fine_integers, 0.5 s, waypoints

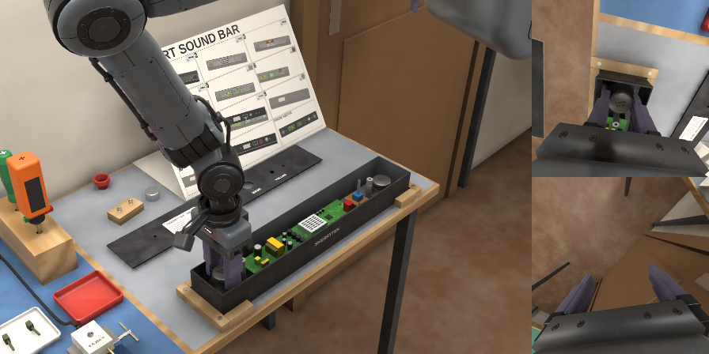R 580 -330 237, 0 0 -100, 35 94 0, 94. L 143 421 54, 0 0 -100, 96 29 0, 36. Base. Camera -614 724 835, 73 -37 -58, -45 -89 0
57994,-33039,23728,-5631,-30885,-42,9400,14340,42105,5429,18671,25255,-47,3648,0,0,0

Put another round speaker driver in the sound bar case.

57991,-33033,23715,-5631,-30883,-51,9400,14375,42023,3133,18756,25168,-15,4648,-29,-3,5
